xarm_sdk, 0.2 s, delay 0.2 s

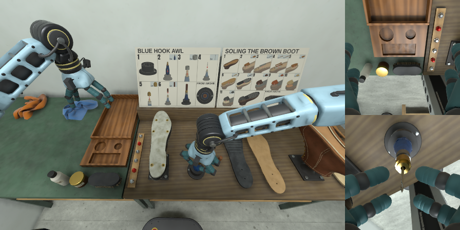R 337 -91 120, 0 0 -100, -53 -84 0, 25, tips 19 -21 109, 19 21 109, -19 20 109, -19 -21 109. L 497 313 286, 0 0 -100, 0 -100 0, 112, tips 19 66 131, 19 -66 131, -19 -66 131, -19 66 131. Base. Camera 133 2 625, 67 1 -74, 2 -100 0
right.set_servo_cartesian([336.7, -91.4, 120.0, -179.9, -0.1, -32.3])
right.set_gripper_position(190)
right.move_thumb(18.5, -20.6, 109.3)
right.move_index(18.6, 20.6, 109.0)
right.move_middle(-18.6, 20.3, 108.9)
right.move_ring(-18.6, -20.7, 109.0)
left.set_servo_cartesian([497.0, 313.1, 286.5, 179.9, 0.1, 0.0])
left.set_gripper_position(850)
left.move_thumb(18.6, 66.1, 131.0)
left.move_index(18.6, -66.1, 131.0)
left.move_middle(-18.6, -66.1, 131.0)
left.move_ring(-18.6, 66.2, 131.0)
base.move(0.0, 0.0, 0.0)

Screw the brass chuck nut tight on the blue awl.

right.set_servo_cartesian([336.0, -109.7, 120.8, -179.8, 0.0, 30.7])
right.set_gripper_position(192)
right.move_thumb(18.5, -20.6, 109.4)
right.move_index(18.6, 21.4, 109.1)
right.move_middle(-18.6, 20.2, 109.0)
left.set_servo_cartesian([497.3, 313.5, 286.3, 180.0, 0.1, 0.0])
